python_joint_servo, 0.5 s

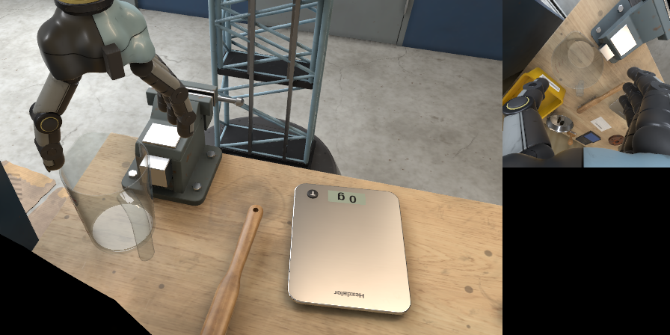R joints 10 32 11 96 -7 52 -132, 749 -28 207, 0 0 -100, -72 70 0, 138, tips 0 -82 176, 30 80 178, 0 80 178, -30 80 178. Torso joints 591. Camera 1168 244 633, -68 -16 -72, -24 97 2
arm.servo_j([0.179, 0.560, 0.189, 1.681, -0.127, 0.908, -2.309])
arm.gripper.move(0.138)
arm.move_thumb(0.000, -0.082, 0.176)
arm.move_index(0.030, 0.080, 0.178)
arm.move_middle(0.000, 0.080, 0.178)
arm.move_ring(-0.030, 0.080, 0.178)
torso.move(0.591)

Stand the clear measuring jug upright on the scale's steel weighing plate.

arm.servo_j([0.225, 0.587, 0.194, 1.670, -0.137, 0.888, -2.419])
arm.gripper.move(0.140)
arm.move_thumb(0.000, -0.083, 0.176)
arm.move_index(0.030, 0.081, 0.179)
arm.move_middle(0.000, 0.081, 0.179)
arm.move_ring(-0.030, 0.081, 0.179)
